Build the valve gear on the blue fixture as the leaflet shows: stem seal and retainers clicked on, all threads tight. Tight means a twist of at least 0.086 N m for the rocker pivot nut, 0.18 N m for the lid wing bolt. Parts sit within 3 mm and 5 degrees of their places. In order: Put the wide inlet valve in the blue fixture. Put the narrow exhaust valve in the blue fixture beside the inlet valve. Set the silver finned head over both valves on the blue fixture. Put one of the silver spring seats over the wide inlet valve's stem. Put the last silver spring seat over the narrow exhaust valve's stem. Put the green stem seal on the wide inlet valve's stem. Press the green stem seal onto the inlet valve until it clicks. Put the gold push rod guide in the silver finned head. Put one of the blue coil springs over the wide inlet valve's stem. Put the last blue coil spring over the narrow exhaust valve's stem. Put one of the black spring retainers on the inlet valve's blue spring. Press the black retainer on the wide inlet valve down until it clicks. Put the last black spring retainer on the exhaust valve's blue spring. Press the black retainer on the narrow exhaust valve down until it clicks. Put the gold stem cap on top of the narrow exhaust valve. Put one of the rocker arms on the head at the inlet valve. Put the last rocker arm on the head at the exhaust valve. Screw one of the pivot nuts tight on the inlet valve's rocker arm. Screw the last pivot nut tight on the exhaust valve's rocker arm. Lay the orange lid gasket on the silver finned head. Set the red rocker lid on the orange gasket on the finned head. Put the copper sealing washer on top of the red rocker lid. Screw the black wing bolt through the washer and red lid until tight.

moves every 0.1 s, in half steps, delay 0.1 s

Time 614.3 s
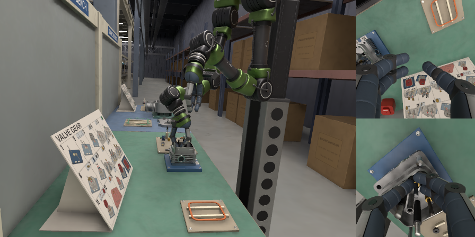C510 R509576514498600493408501540003t500490646i512505646m488513648e547502590 L516522454500600500462500408020t500519645i512482646m488482647e590506509

Rt500505498
Ri500500499m500492497
Rt500504498i500501500m500493497
R503500500
R502500499m500492497
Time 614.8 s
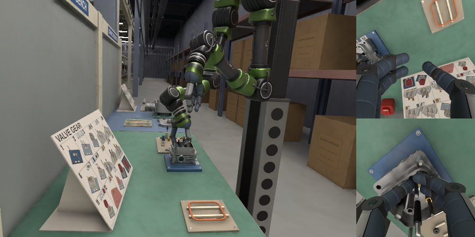C510 R509577514498600493408501540002t500490645i512504645m488514648e547502590 L516522454500600500462500408020t500519645i512482646m488482647e590506509

R500500500
Ri500501500
R500502503t500505498
hold
Ri500501501
R503502503
hold
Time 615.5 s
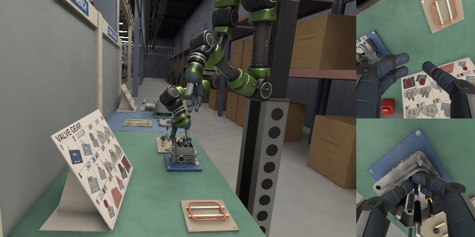C510 R509577514498600493408501540002t500490645i512504644m488514648e547502590 L516522454500600500462500408020t500519645i512482646m488482647e590506509

R503502500
hold
R501504502
hold
hold
Rt500498500i500501500m500502500
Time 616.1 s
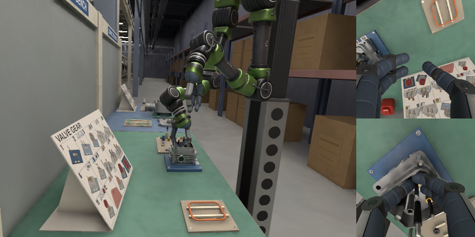C510 R509577514498600493408500540001t500490645i512503645m488514648e547502590 L516522454500600500462500408020t500519645i512482646m488482647e590506509

Rt500498499i500501500m500503501
Ri500501500
Rt500497500i500501501m500504501
Rt500495501m500505501
Rt500494502
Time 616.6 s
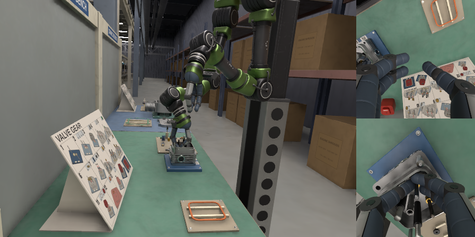C510 R509577514498600493408500540001t500490643i512502644m488513647e547502590 L516522454500600500462500408020t500519645i512482646m488482647e590506509

Rt500494502i500501500
hold
hold
R500484500
R502464499
R502438499t500500501m500503501
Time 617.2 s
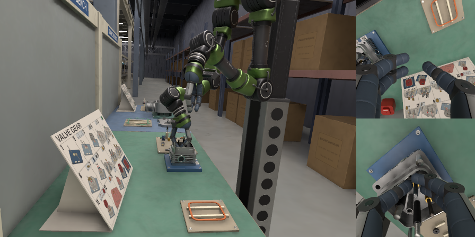C510 R509576514498600493408500540006t500486645i512503644m488515648e547502590 L516522454500600500462500408020t500519645i512482646m488482647e590506509

R503426500m500499500
R503442503m500500499
R503466503m500502499
Rt500499500
hold
